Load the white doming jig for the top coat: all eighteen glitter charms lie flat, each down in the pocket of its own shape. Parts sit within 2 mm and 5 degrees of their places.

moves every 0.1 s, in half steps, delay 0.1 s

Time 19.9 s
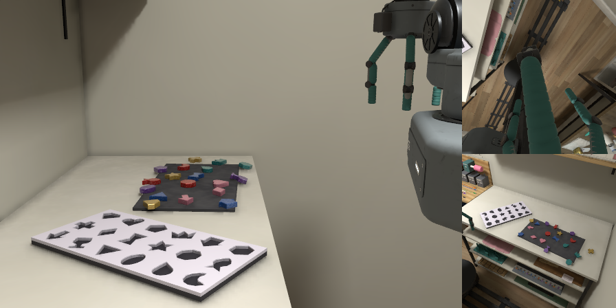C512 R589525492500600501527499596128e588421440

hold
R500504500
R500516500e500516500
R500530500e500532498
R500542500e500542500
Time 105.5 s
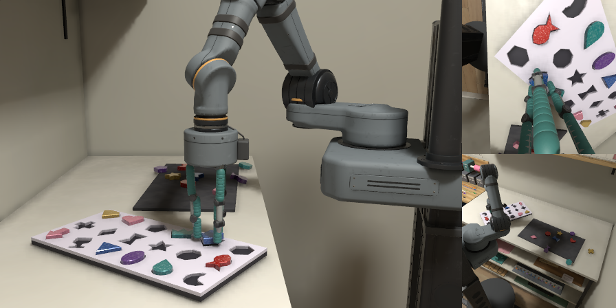C512 R492584470499600500448499415038e518464498

R500510500
hold
hold
hold
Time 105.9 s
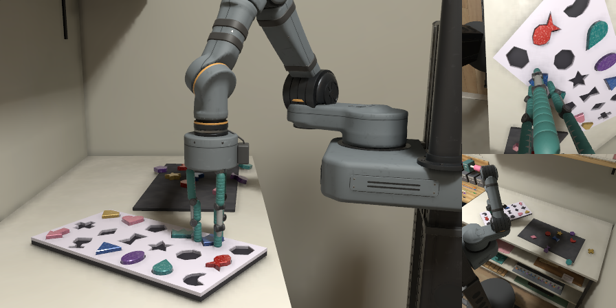C512 R493586470499600500447499415038e518466498

R500500500500498500510
R500500500500498500508
hold
hold
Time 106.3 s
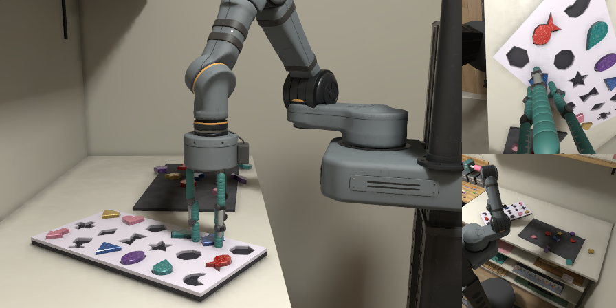C512 R492586470499600500448499414046e518466498

hold
hold
R500486500500500500508
R501470504500502500500
R504462529500510500500
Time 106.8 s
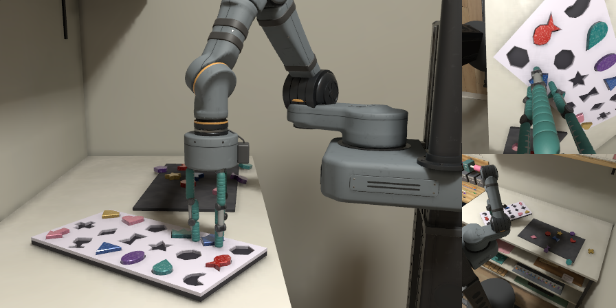C512 R493585470499600500448499414046e519465498

R508466557500520502500
R511472584499524504500
R513480603499526504500
R515486612500526502500
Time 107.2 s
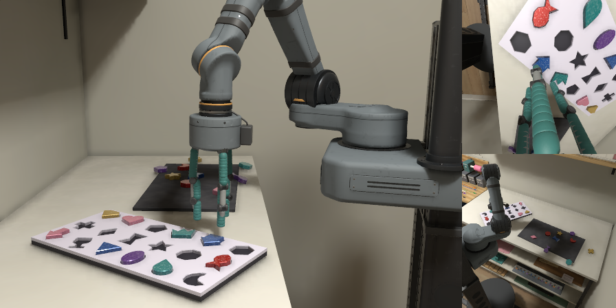C512 R494577481497600499438498421054e525459509

R515490612500526502500
R515492612500528502500
R515494614502528502500
R515496614501526504500
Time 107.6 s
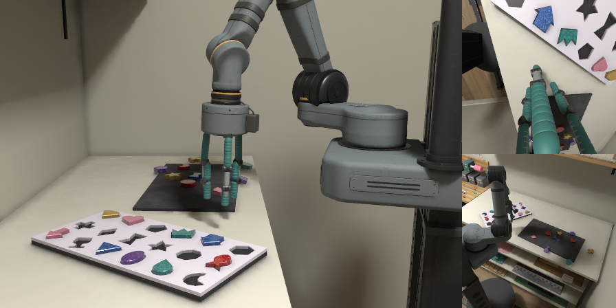C512 R497575505495600498424495435054e533455526

R515496612499526504500e546496565
R515498612499526504500e543498560
R515498612499526504500e541504556
R513500611499526504500
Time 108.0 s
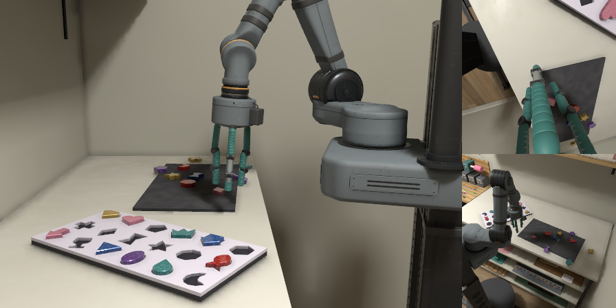C512 R501574530491600499413492452054e542453539

R515500612499526504500
R515500612499526504500
R513500611499526504500
R513500611499526504500
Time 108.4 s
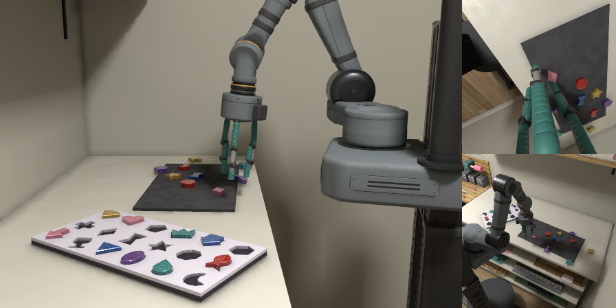C512 R504574554488599499405489470054e549454551

R513502611497526504500
R513502613497528504500
R513504613499528504500
R513504611499526504500
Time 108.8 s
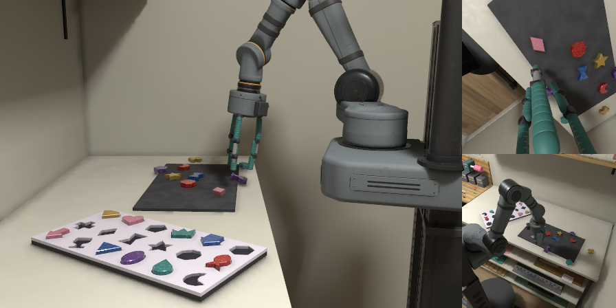C512 R507574578486599498402486490054e553457562

R515504612499526504500
R513504613497526504500
R513504613497526505500
R513506613497526505500
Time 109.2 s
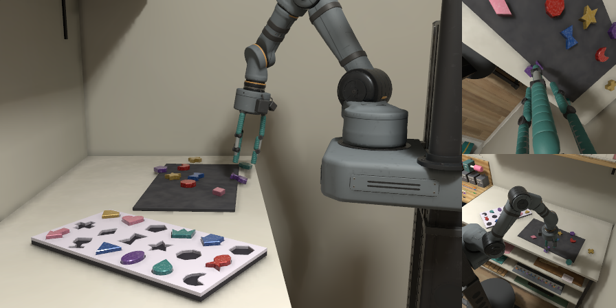C512 R511575603483599499402483509054e555461575

R513506611497526504500
R512506609497526504500
R512508601497526504500
R511508582499522504500
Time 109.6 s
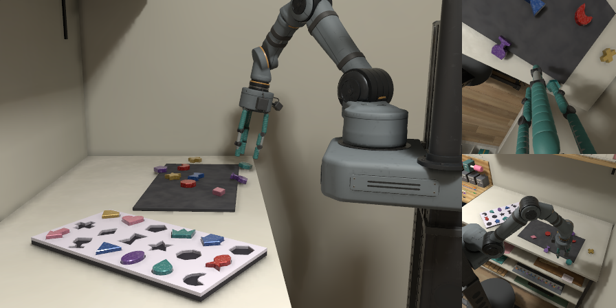C512 R514576627480598498406481529054e556469589

R508510561500518502500
R502516531500512502500
R498522510
R500518502
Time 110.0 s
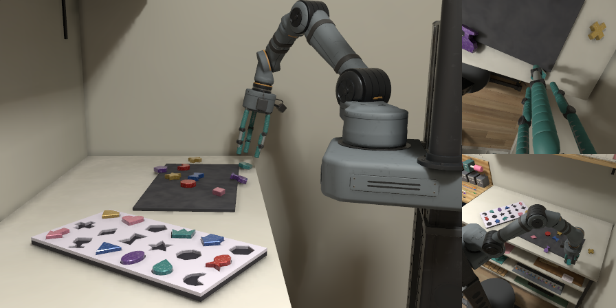C512 R516579640478598499411481541054e556476597

R500510500
hold
hold
R500500500
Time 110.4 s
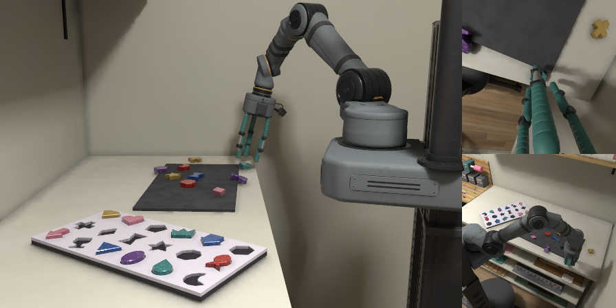C512 R516582640478598499411480542054e556477598

hold
R500504500
R496516499502500500500
R494528499504498499500
R494528499
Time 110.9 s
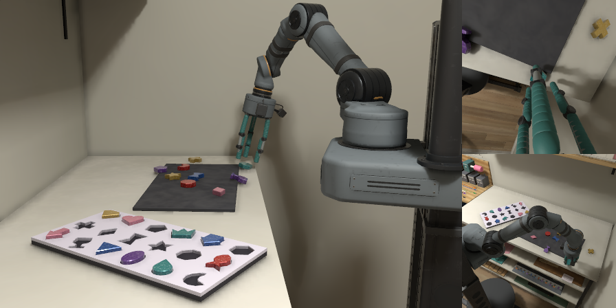C512 R516583640478598500411480542054e556477598

R494520499502500500480
R498510500
R500504500
hold
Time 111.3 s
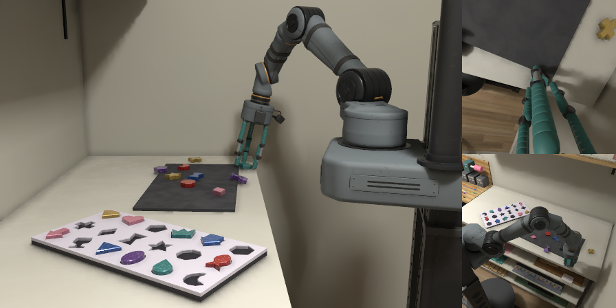C512 R515588640478598502411479541050e554479598

hold
hold
hold
R500500500500500500492
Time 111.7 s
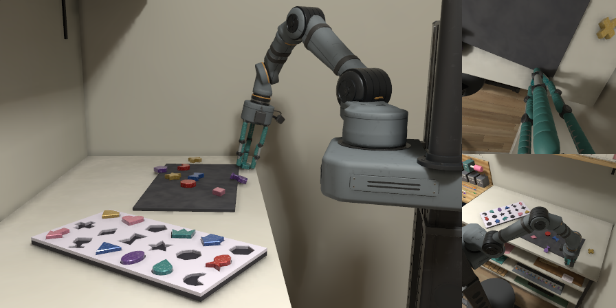C512 R515588640478598502411479541039e554479599

hold
hold
R504486499500500500490
R507470495
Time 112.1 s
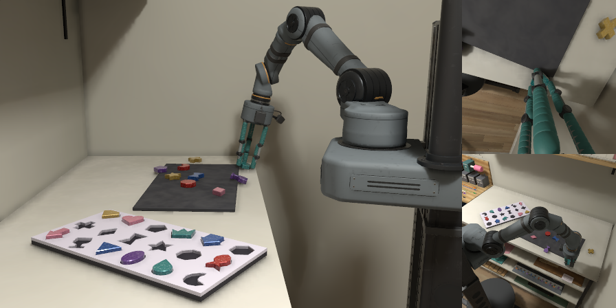C512 R514588640478598502411479541039e554479599

R503460474
R499460447498502498500e511462459
R497466418499502496500
R497472399497502495500
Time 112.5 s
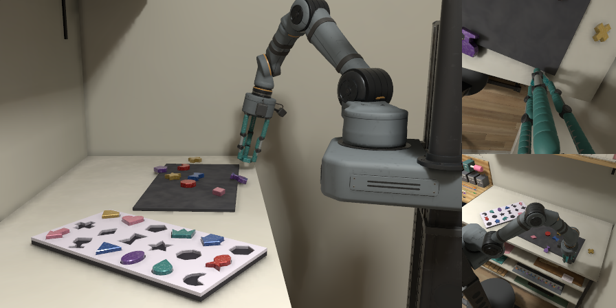C512 R515580635478598502411479542039e556473593

R496480391497502495500
R497488389497502495500
R497492387497502495500
R495492387497502495500
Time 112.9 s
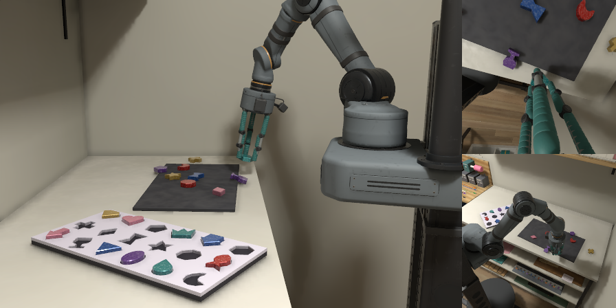C512 R514576612481598502412482543039e557462578

R495494387497502493500
R495496389497502493500
R495496389497502495500
R497496389497502495500
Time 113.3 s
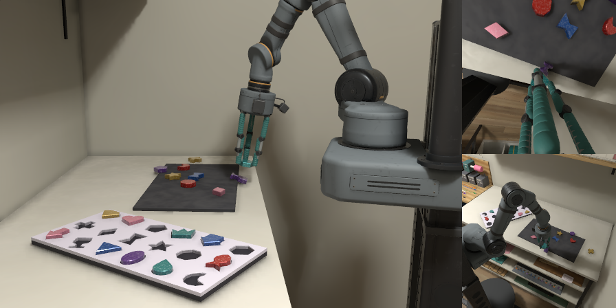C512 R513574588484599502412485545039e556456565

R499498389497502495500e500490453
R497500389497502495500e501498457
R497500389497502495500e505500458
R495500389497502495500e500502459
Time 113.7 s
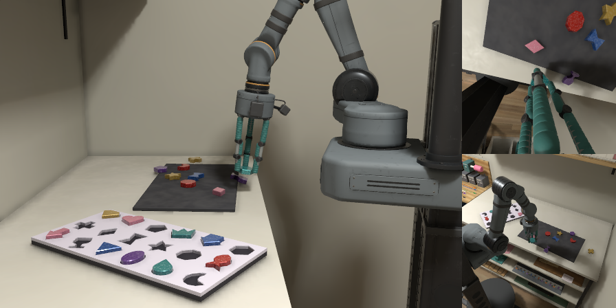C512 R512574564487599502412488547039e556453554

R495500389497502495500
R495500389497502495500
R493502388497504495500
R493502386
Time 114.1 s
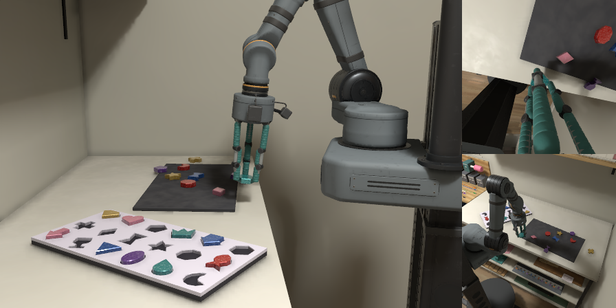C512 R511573540490599502413490548039e554453544

R495502387497502495500
R495502387497502495500
R493504386497502495500
R493504386499502496500
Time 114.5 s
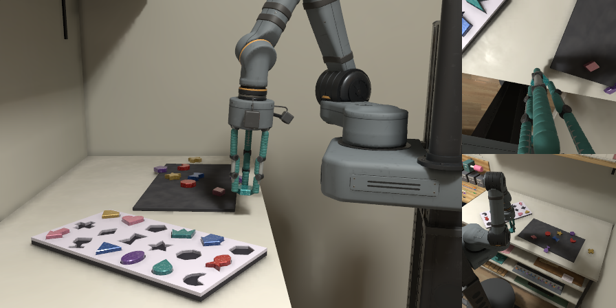C512 R510574515493600501414493550039e547454533

R493506386499502496500
R493506386497502495500e470524437
R493506388497502495500
R496504391496502497500
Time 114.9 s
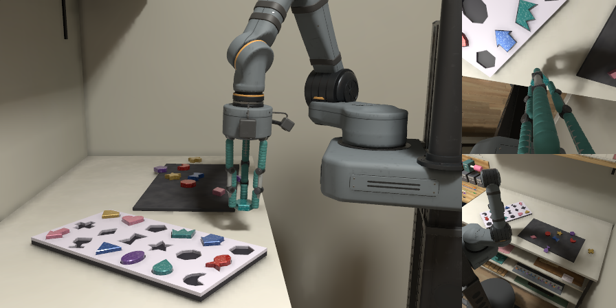C512 R508575491496600502415496552039e539458519

R494506392496502497500
R495508399498502498500
R495508417498502498500
R496508440498502500500
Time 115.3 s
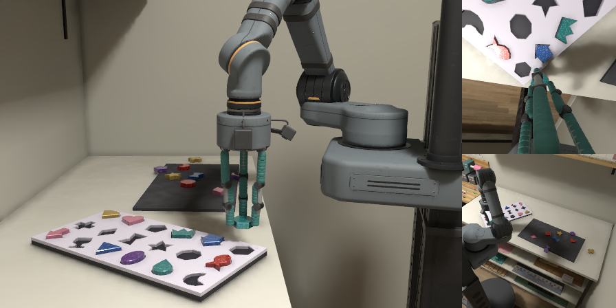C512 R508576468499600501416499553039e533463504

R498514469498502500500
R500520492
R498518500
R500512500
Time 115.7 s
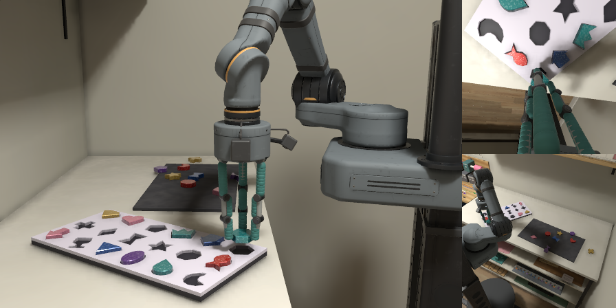C512 R507580460500600501416500554039e530467497

hold
hold
hold
hold
hold
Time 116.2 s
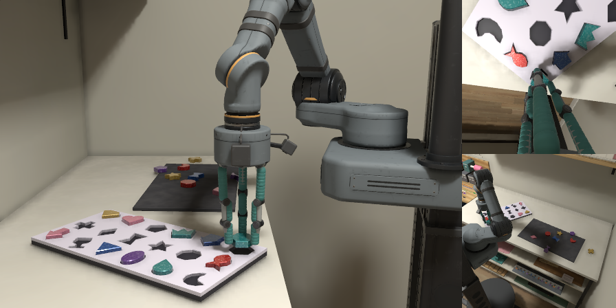C512 R507581460500600500416500554039e530467497

R498508500498498500500
R498514500498496502500
R498518500
R500516500
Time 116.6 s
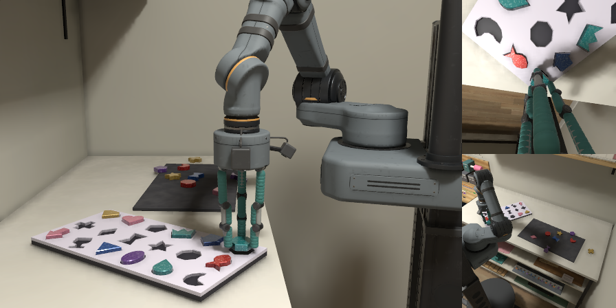C512 R507583460499600499415500553039e530468497

R500512500
R500510500
hold
hold
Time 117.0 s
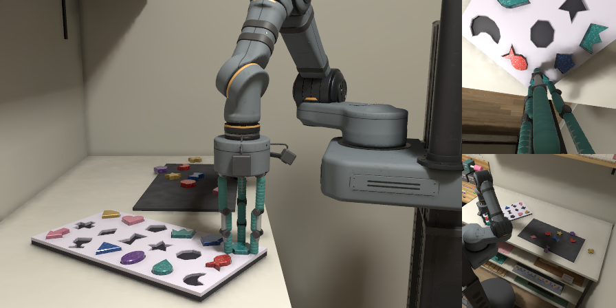C512 R507586460499600499415500553039e529470496

R500500500500500500510
R500500500500500500508
hold
hold
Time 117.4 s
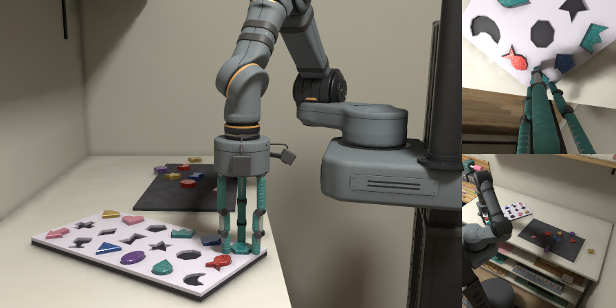C512 R507586460499600499415500553047e529470496

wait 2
R500486500500500500508
R501470506
R502462529500502502500
R501462555499506504500
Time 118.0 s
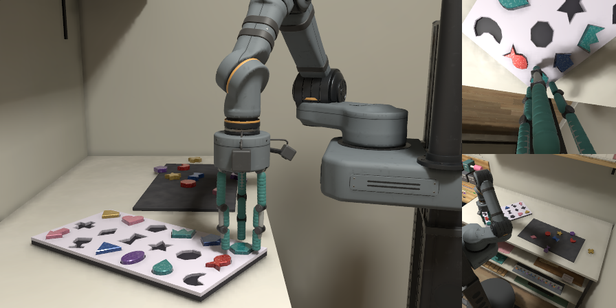C512 R507583460499600499415500553052e530468497

R501468584501510506500
R503478603501510506500
R503486611501510506500
R503490613501510506500
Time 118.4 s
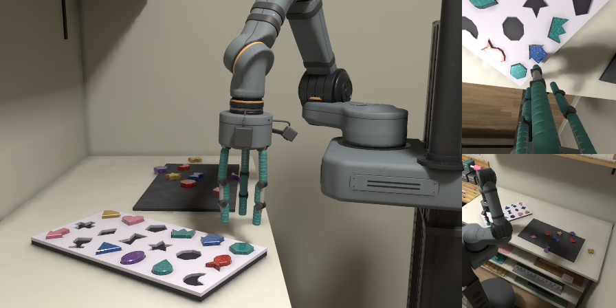C512 R507576476495600499419496558055e536460511

R500494615502510509500
R501494613502510509500
R503496613501510506500e544488562
R503498613501510506500
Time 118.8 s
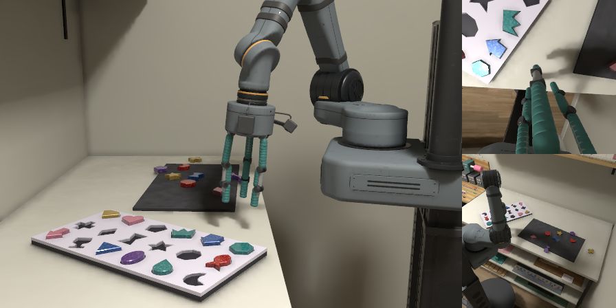C512 R508574501488599499423492564055e545455527

R503498613500510508500
R501500613500510508500e541496549
R501502613500510508500e540502545
R503500613500510508500e538504543
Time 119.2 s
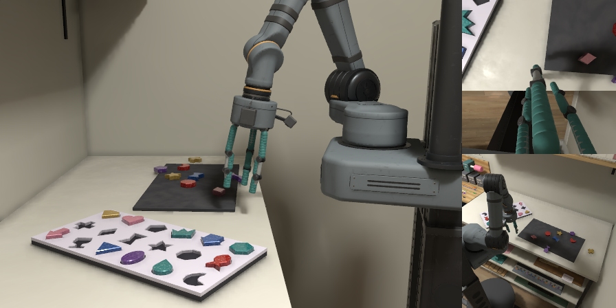C512 R508574526483599499429488569055e554454539

R503500613500510508500e530506543
R501502613500508508500e523506544
R499504612500508508500
R499504612500510508500
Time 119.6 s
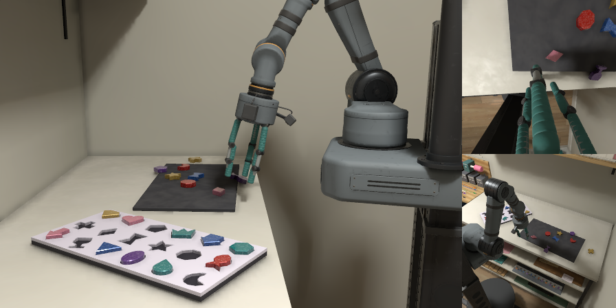C512 R509574550477597499435485574055e561455549

R501504613500510510500
R501506613500508510500
R502506609498508508500e509520553
R499506602498508508500e499514555
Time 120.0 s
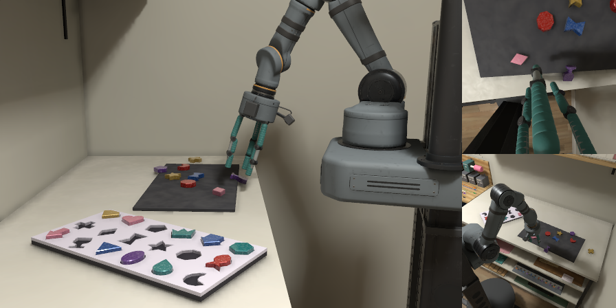C512 R509575575471596500441482579055e564458559

R499508584500508508500
R497510561501508506500
R499514533
R500520508
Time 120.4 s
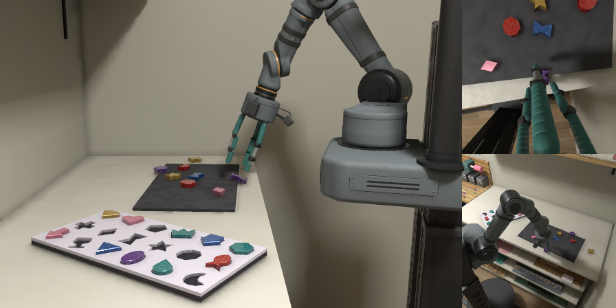C512 R509577593467594500447481582055e564462569

R498518500
R498510498
R500504500
hold
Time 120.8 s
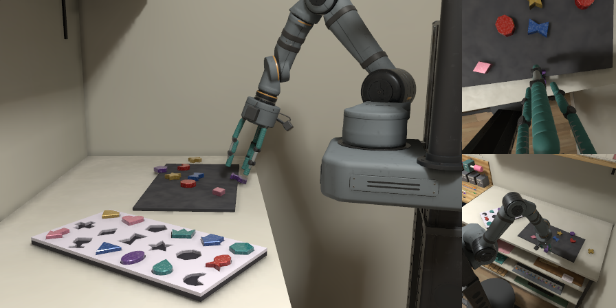C512 R509580594466594501447480583055e563464571

hold
hold
R496516499e486504507
R492530500502498500500
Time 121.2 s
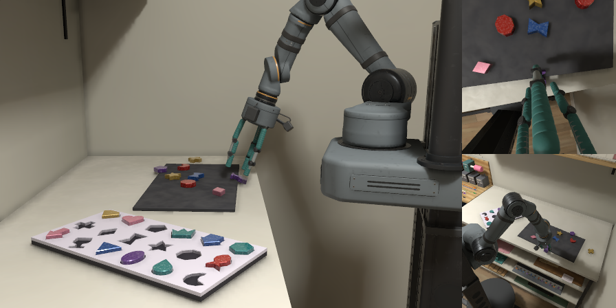C512 R509581595466594501447480583055e563464571

R491528504
R493516503500500500480
R498508500
R498506500
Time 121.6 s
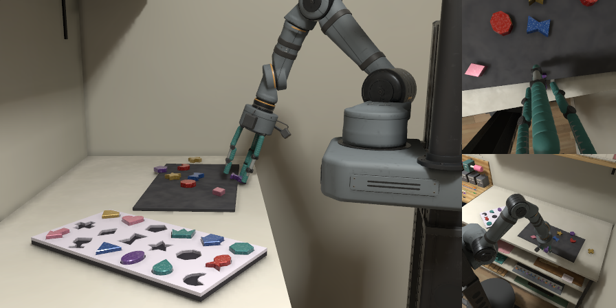C512 R508586595466594501447480582053e560468573

hold
hold
hold
hold
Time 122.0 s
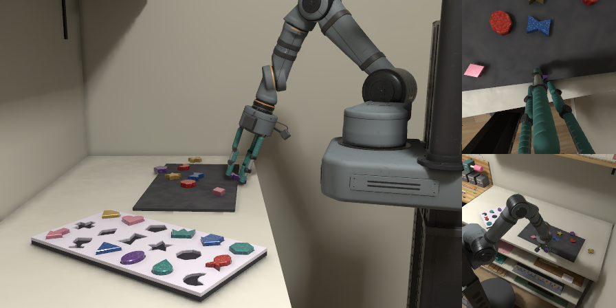C512 R508587595466594501447480582039e559468573

R500500500500500500494
hold
hold
R506484499500500500490
R507470495502498500500
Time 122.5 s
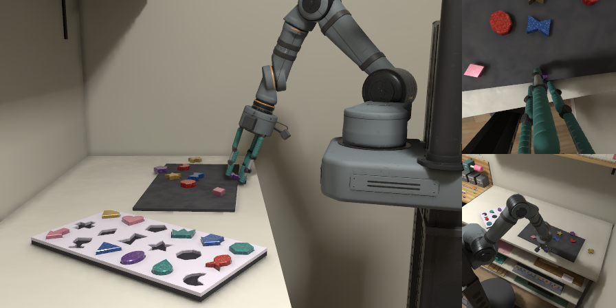C512 R508586595466594501447480582039e559468573

R494462478504488499500
R477464456507478495500
R461472435510472492500e457462462
R450478418510470492500
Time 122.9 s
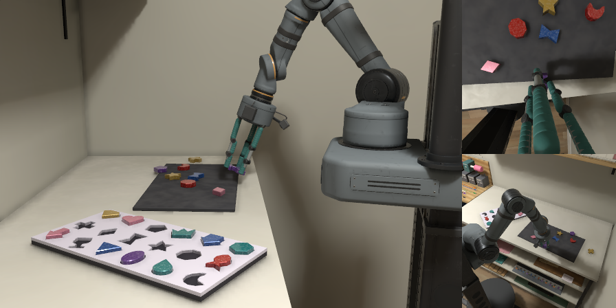C512 R505578589467594502438477575039e560462569

R446486409510470492500
R446490409510470492500
R446492409508470491500
R445494411508468491500
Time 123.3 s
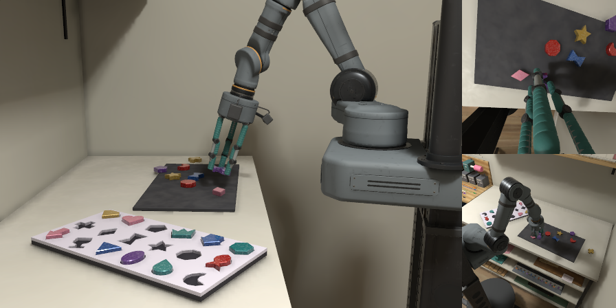C512 R493575569472596501422476557038e548456559

R443496410508468491500
R444496408508468491500
R444498408508470493500
R443498410508470493500
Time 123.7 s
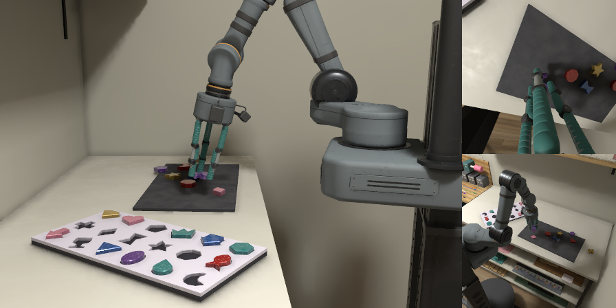C512 R481574550478598501409479536038e535455547

R444498408506468493500
R444500408505468495500
R444500408503468495500
R445500411504468493500
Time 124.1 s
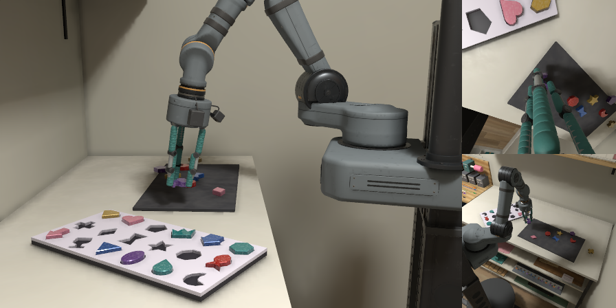C512 R469574530483599501402483512038e523457536

R445502411503468495500
R444504408503468495500
R444502408503468495500
R444502408503468495500
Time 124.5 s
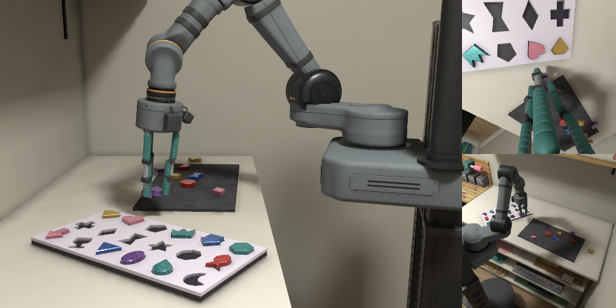C512 R456574510489599501401489488038e510462523

R444504408501468494500
R442506408501468494500
R441506410501468496500
R444506408501468496500
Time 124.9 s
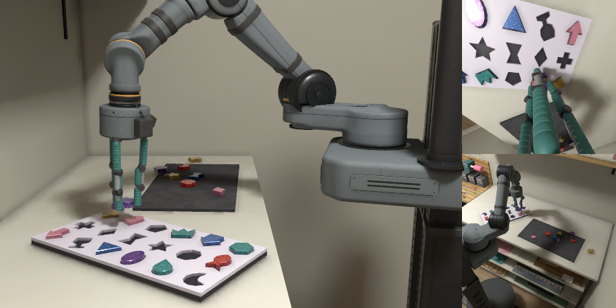C512 R444575490495600500407495465038e498470510

R447506413501468496500
R450508418499468496500
R457508434498472498500
R468510450498478500500
